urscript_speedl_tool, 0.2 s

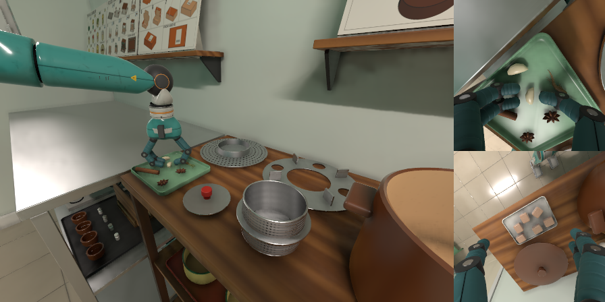R 467 71 -160, 0 100 0, -38 0 92, 126, tips 0 -75 146, 12 74 147, -12 74 147. L -171 264 466, -2 100 0, 99 2 10, 26, tips 0 22 129, 12 -21 131, -12 -21 131. Base. Head 42 25. Camera 271, 0 42 91, 100 0 0

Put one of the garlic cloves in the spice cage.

speedl(in_tool([0.000, 0.000, 0.000, 0.00, 0.00, 0.00]), a=5) # right
rq_move(0) # right
set_thumb([0.000, 0.000, 0.000]) # right
set_index([0.000, 0.000, 0.000]) # right
set_middle([0.000, 0.000, 0.000]) # right
speedl(in_tool([0.000, 0.001, 0.006, 0.00, 0.00, 0.00]), a=5) # left
rq_move(202) # left
set_thumb([0.000, 0.000, 0.000]) # left
set_index([0.000, 0.000, 0.000]) # left
set_middle([0.000, 0.000, 0.000]) # left
set_base([0.000, 0.000, 0.00])
set_head([0.00, 0.00])
